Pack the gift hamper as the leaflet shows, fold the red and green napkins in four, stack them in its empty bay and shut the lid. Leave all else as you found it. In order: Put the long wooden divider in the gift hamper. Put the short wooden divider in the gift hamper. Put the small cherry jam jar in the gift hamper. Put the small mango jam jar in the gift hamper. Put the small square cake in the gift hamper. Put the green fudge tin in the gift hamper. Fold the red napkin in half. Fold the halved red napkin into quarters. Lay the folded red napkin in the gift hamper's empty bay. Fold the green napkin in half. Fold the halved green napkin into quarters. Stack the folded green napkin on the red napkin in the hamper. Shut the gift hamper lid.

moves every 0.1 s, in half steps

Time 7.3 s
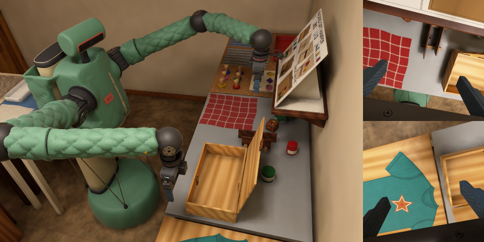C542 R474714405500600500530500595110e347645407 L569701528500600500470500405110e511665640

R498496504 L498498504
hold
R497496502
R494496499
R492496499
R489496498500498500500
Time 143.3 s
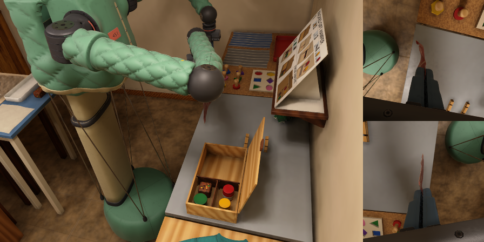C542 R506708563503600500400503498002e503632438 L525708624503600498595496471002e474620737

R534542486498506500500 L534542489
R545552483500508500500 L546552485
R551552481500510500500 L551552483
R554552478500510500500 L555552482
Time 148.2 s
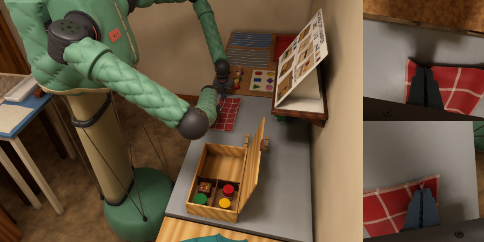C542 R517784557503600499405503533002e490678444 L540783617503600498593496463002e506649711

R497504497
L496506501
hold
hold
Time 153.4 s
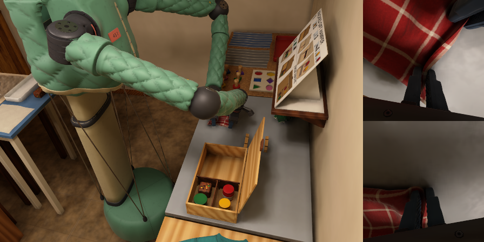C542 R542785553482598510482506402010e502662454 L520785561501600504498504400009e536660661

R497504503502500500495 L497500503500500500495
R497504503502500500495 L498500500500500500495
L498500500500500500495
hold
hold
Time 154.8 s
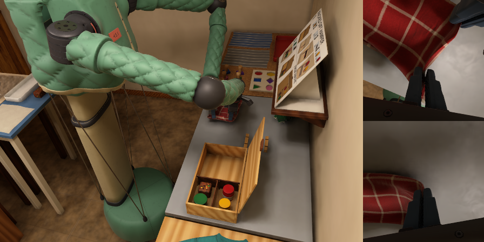C542 R542772556488599504483502402003e505652454 L521772563508600497499497400007e534655671

R501442506499498494500 L502442508499498494500e501466520
R501462504499498496500 L501462504499498496500
hold
hold
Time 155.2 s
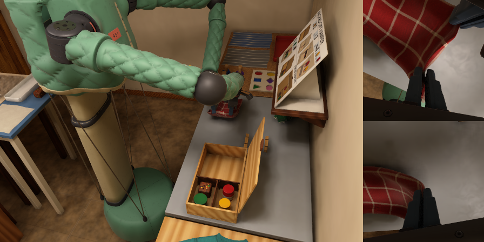C542 R543766557490599503484502401003e507647453 L521765564510599497500497400007e533650674

L498498499
hold
R498490499 L498492500
R504460501 L505462503
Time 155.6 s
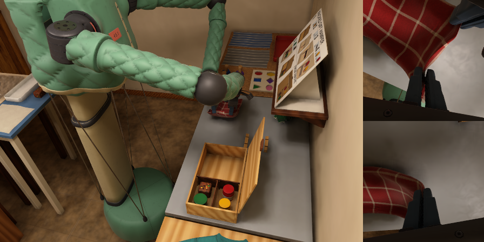C542 R543764556490599503484502401003e507647453 L522764564510599497500497400007e533650674

R513430503e508468500 L513430503
R519412503e511456501 L517414504
R519412503e508460500 L517412504
R517412504e506462499 L517412502
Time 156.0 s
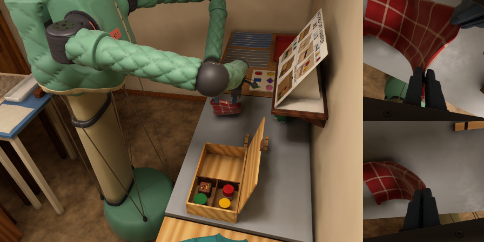C542 R547749558490599503484502401003e508636451 L525749565510599497500497400007e533640679

R515416501500502500500e506460501 L516416500500502500500
R515412494500504500500e502460493 L516414496500504500500
R509416487500508500500e498462484 L511416493500508502500
R504414476500514500500e494462475 L507414486500514500500
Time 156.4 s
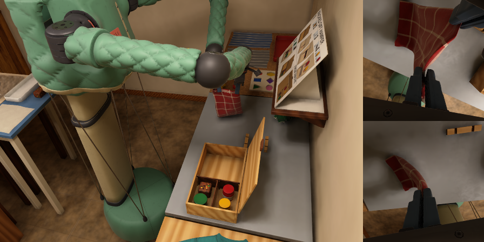C542 R551729556491599504479502402003e508626448 L529728564510599496495496400007e533629683

R498416467500518500500e490460469 L503416481502518500500
R494418460500520500500e488456466 L501416477502520500500
R493416456500522500500 L502416473500522500500
R491416455500524500500 L501418471500524500500e511454485
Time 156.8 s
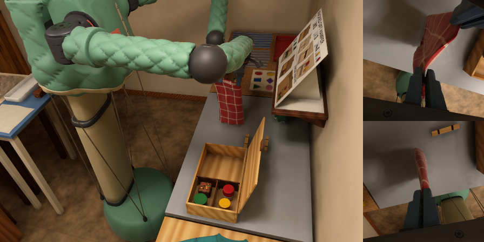C542 R550711548492600505464502407003e504614438 L530711559509599494479496402007e534620682

R489422453500526500500 L499424469500526500500
R489432447500528502500 L500432465500526500500
R489444439500528502500e469472450 L502444458500528500500
R488460433500528500500 L505458452500530500500
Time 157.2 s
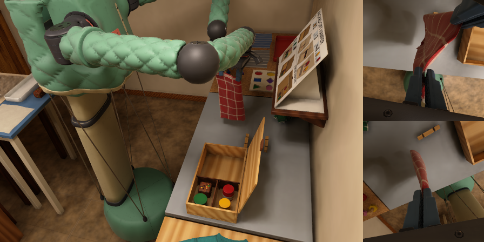C542 R548698536492599507446502416003e497605426 L531698551508599493459496409007e537611677

R485470430498530500500 L503470446500532500500
R483482424498532500500 L502482442500532500500
R484488419500534500500e457496443 L503488435500534500500e528492438
R482492420500534500500e455498443 L505492435500534500500e526494432
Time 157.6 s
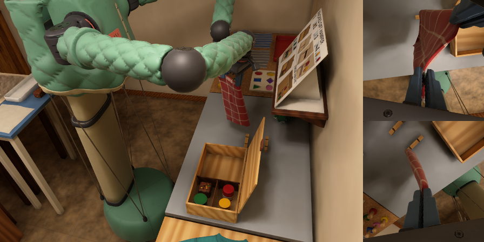C542 R546695522494599508429502429003e487602413 L532695540506599491441496420007e542608666

R480492418500536500500e451500444 L506492433500534500500e527498434
R478494421500534500500e452502446 L504494433500534500500e523504433
R480492418500536500500e448502447 L504492431500534498500e524504428
R480492420500534500500e449502451 L506492431500534498500e521504427
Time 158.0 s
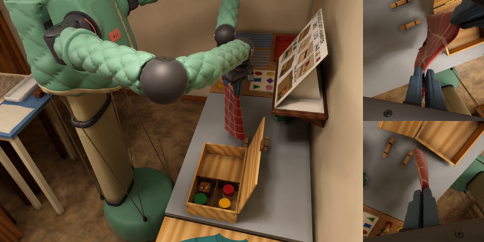C542 R542693502497599510411502454003e475600400 L534693524503599490420497440007e547606652

R480492420498536500500 L507492428500536500500e520506423
R479492425498534500500 L508492430500534500500e517506426
R479492425500534500500 L508492430500534500500
R480494427500536500500 L507492428500534500500
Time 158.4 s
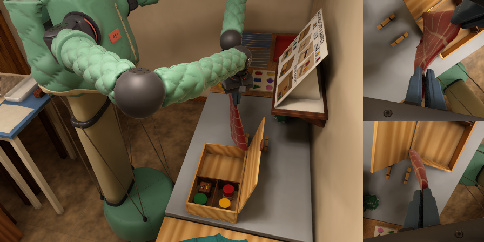C542 R538692485500599510402502478003e461599388 L537692508500600490407497463006e551606637

R480490429500534500500e448504463 L507492428498534499500
R481496431500532500500e454504470 L508496430498532499500
R486500433498530500500e456506472 L510500434500530500500
R492512442498524500500e468516479 L510512440500524500500
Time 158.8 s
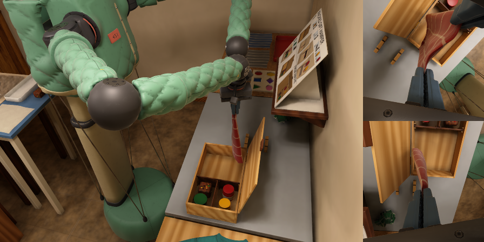C542 R535692469502599510400502502003e448599380 L539692492498599490401496486003e553607622

R499526447498516500500e480522486 L511528446498516500500
R506542451e489528490 L513542452498508499500
R509546461500502500500e499530496 L513546460500502498500
R505530478e504520499 L507530480
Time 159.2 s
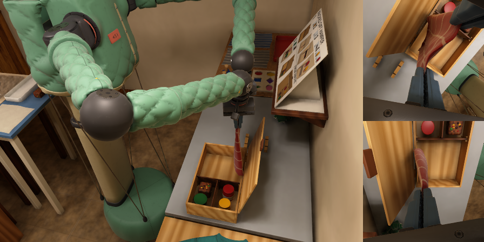C542 R536702459502599510400501507003e444604377 L542702482497599490400496491003e553613610

R501508494 L499508496
hold
hold
hold
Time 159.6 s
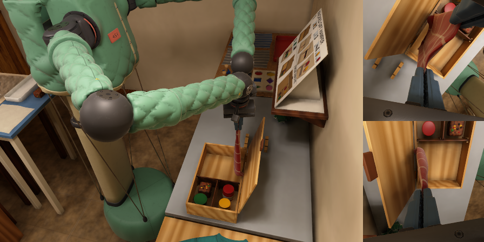C542 R536702459502599510400502507003e443604377 L541702482498599490400497491003e553613609

hold
R500498502 L501498504
R501498504
hold
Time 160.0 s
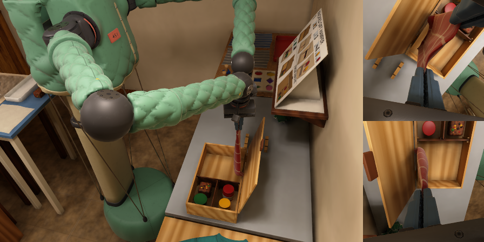C542 R537702459502599510400502507003e444604377 L542702482498599490400497491003e553613609

L499496504
hold
hold
hold
hold
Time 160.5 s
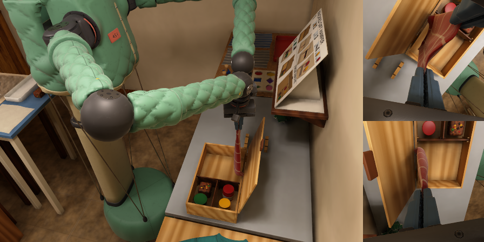C542 R536702459502599510400502507003e444604377 L542702482498599490400497491003e553613610

R499496502
R498512500 L500510502
R501540496 L501532498
R501560494 L501550494
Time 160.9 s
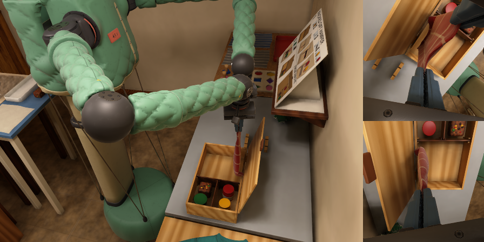C542 R537706459502599510400502507003e444606377 L542705481498599490400497491003e553615609

R498566492e521532509 L498554492
R485558498 L485548499
R465542509 L466538511
R449532517 L449532519
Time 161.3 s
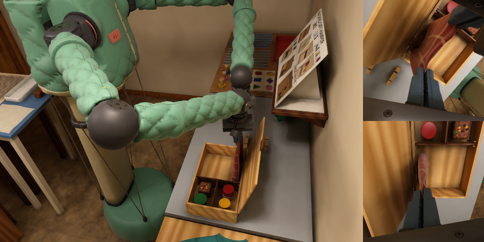C542 R534719458502599510400501507003e445612377 L539716480497599490400496491003e553622607

R441530521 L441530521
R437534522 L439532521e498526490
R439540521e498522499 L439538521e498526490
R443544518 L441544521
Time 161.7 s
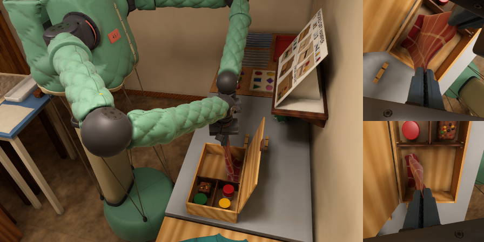C542 R521726462503599510400502507003e441615375 L526724484498599489400497491003e552626607

R443550518 L443550520
R443554518 L443554520
R439554519 L441556521
R439554521e503532503 L439556521
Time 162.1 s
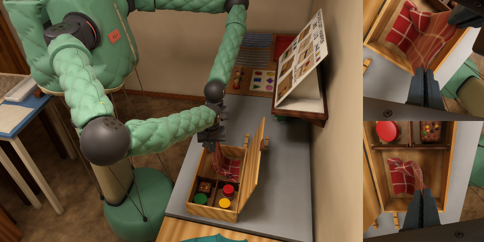C542 R509739465502599510400502507003e438622374 L514736488498599490400497491003e551634605

R441554521 L441552521
R443554520 L441552521
R441556521 L441556521
R454542515 L457542517
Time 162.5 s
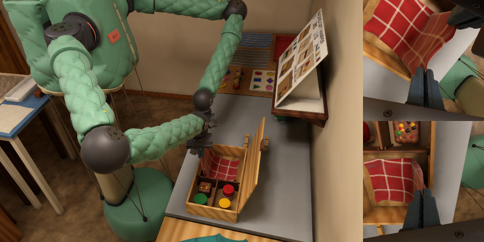C542 R497751470503599510400502507003e437630374 L502748492498599490400497491003e550643603

R477520508 L478520510
hold
hold
R499496502
hold
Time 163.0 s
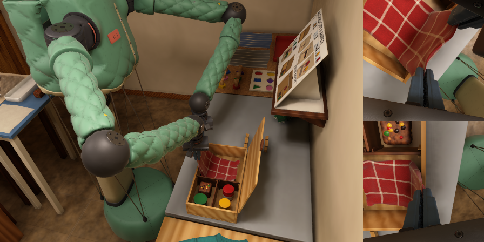C542 R494754470502599510400502507003e437632374 L499751493498599490400497491003e549645603

R512500497500502500500 L514500499
R538506487500504500500e526498512 L544506487500502500500
R557512482498504500500e537496516 L567514479500504502500
R561516481498506500500e535502516 L573520480
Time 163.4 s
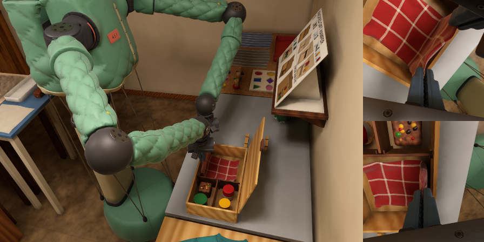C542 R501755468503599510400502509003e440631376 L507753490497599490400496493003e549645603

R557524482500506500500 L569528481500502500500
R551532483500506498500 L561534481500504500500
R546536485 L556542484
R540538486498504499500 L548544486500502500500
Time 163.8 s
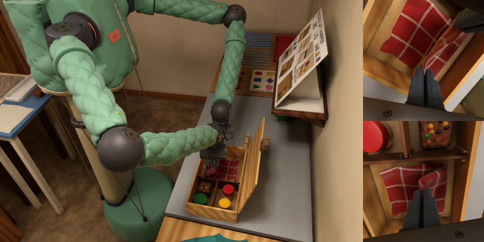C542 R513762464503599510401502513003e445634379 L522761485496599490400495495003e548648600

R536544489498504499500 L542548488500502500500
R529548491e533530525 L535550491500502498500
R523548492500502500500e530528523 L530554495
R519546493e526532522 L524550496
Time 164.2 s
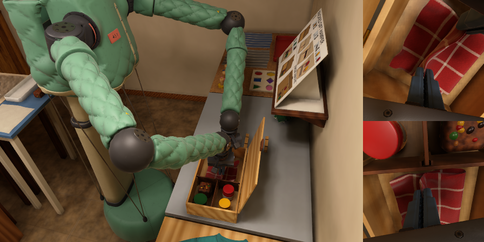C542 R521773461504599510401502515003e451640383 L530772482495599490400495496003e546654597

R516542496e524534523 L518546498
R510536498e522530521 L512540499
R504526499e516522517 L506526501
Re511512510
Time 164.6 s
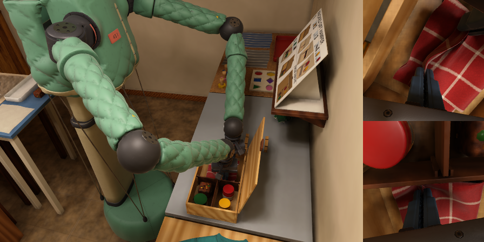C542 R524781460504599510401502515003e453644386 L533781481495599490400495496003e544659595

R496500501
hold
hold
R509496496493500481519 L511498503496502484518
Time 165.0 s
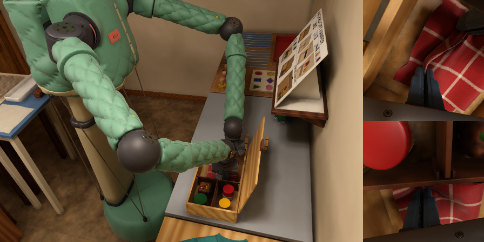C542 R524781460504599510401502515003e454645386 L533781481496599490400495496003e544660595

R523494492487500464521 L525496502492502467521
R531492492486500458500 L529494499489500457500
R537486493488500458500 L527486493487500456500
R533474492489502464500 L521472495489500464500
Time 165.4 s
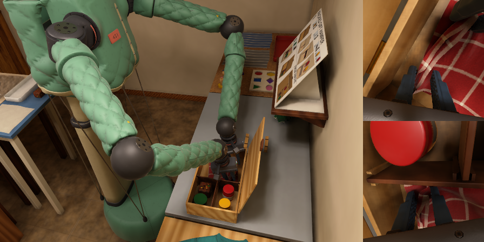C542 R531780458531595501406531514024e447649383 L539780480523596483403522496024e545657594

R521460495491500473500 L514458497491500473500
R506442501496500484500e489484490 L504442501
R497428505499500494500 L498428507499500496500
R489424515502500501503 L499426521
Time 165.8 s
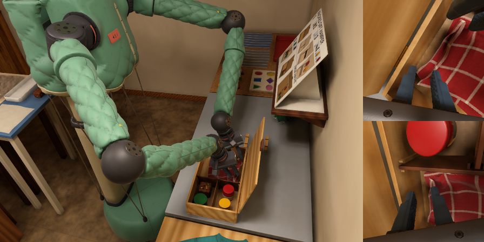C542 R534769457543590497411543513024e443646380 L541768480534592479406534495024e547650596

R484426529508500506509 L500436541500498500505
R480426552516500515500 L510446567498494500500
R474426572521498519515 L522458591497488503511
R471426583524498523500e531454507 L536472596495480505500
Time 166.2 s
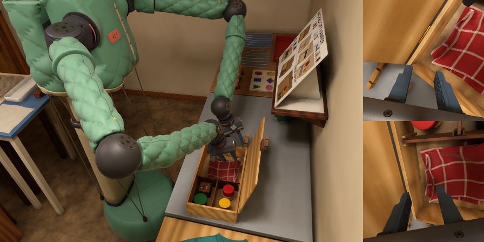C542 R530753467535593507407534517040e443638378 L544757493535592480406533490035e550642610

R470424586527498524505 L547482589492472508504
R471426583525500525500 L550496568490468509500
R469428582525500525500 L550506554490466509503
R469424584527498524500 L551512547489464507500
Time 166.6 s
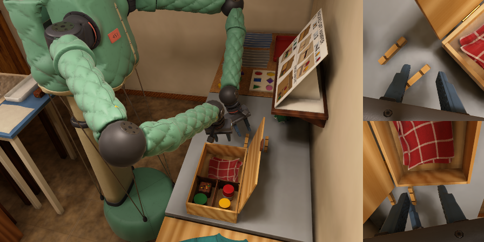C542 R524740482520595522403516521045e447630379 L553756507533592481408527470042e549642628

R472430577526498522500 L551512549489464505503
R481454550516500515500e521490511 L554512559489462505500
L553512565489464505500
R498496507 L556510575486464503500
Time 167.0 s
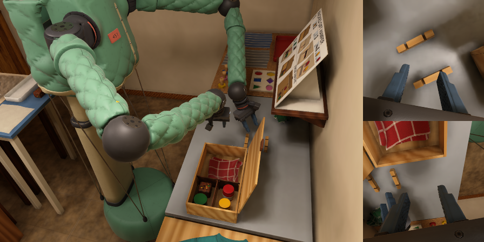C542 R520728495508593536402500521045e449627380 L566759520534592483421519442045e546647641

L557506581486464501500
L557506591486464501500
L556504593488466501500
R496498501 L555502600488466501500
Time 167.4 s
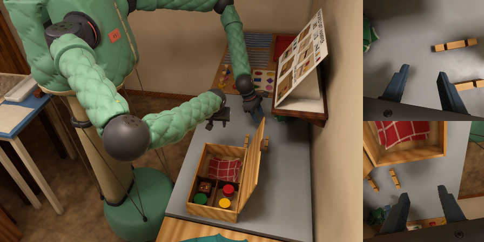C542 R520728495508593536402500521045e449627380 L578761536537591483437511423045e541649658

L552498594487468499500
L553498600489470499500
L549498597489472499500
L550496603491472496500
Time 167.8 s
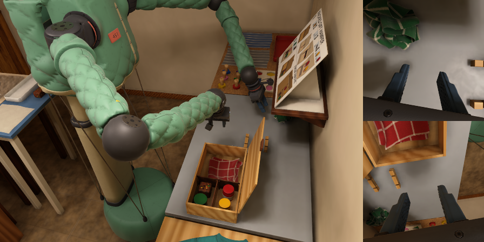C542 R520728495508593536402500521045e449627380 L591761560541590485459503409045e534649674

L544496594491474496500e476498545
R498498500 L524496556496484499500
L509496518
L500496498500500500500
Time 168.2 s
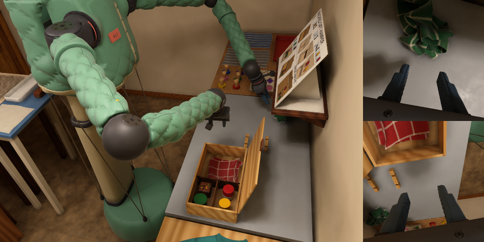C542 R520728495508593536402500521045e449627380 L597761573544589486471500404045e530648682

L497496497
hold
hold
hold
R496498499 L496498499
